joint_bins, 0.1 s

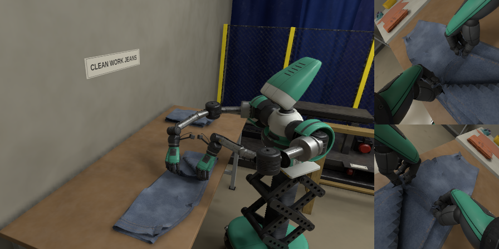R joints 96 30 -95 62 111 -64 -35, 610 -113 844, -20 -12 -97, 42 89 -19, 0, tips 16 50 120, 22 60 127, 4 53 124, -13 50 121, -28 52 109. L joints 97 17 -97 98 59 -88 118, 501 -34 846, -10 -20 -97, -83 -52 19, 0, tips 19 -46 122, 21 -60 127, 5 -56 125, -13 -50 122, -27 -52 109. Torso joints 204. Base. Camera 949 1022 1620, -29 -87 -39, -95 30 4

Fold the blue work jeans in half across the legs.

128 126 128 126 128 127 128 0 128 128 128 128 128 128 128 128 128 128 128 128 128 128 128 127 129 128 127 128 129 127 0 128 128 128 128 128 128 128 128 128 128 128 128 128 128 128 128 128 128 128
